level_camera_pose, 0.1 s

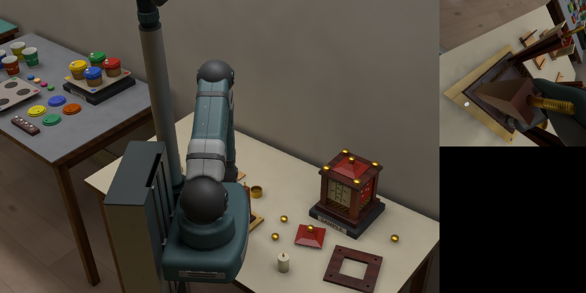R -29 1305 1386, 48 87 -12, -57 42 70, 4, tips 15 35 124, 23 54 125, 6 54 125. Base. Camera 1361, -4 59 81, 100 7 0
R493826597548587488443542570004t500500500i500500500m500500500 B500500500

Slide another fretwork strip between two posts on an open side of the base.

R493827596548587488443542570000t501505499i500499500m501498499
